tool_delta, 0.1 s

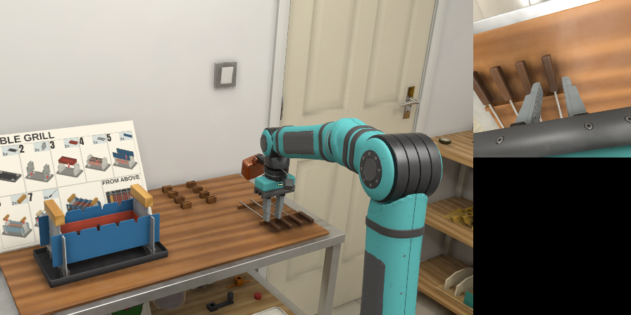R 142 688 1399, 0 100 0, -84 0 -54, 30. Camera 742, 2 35 94, 100 -6 0

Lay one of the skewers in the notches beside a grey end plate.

R500500517
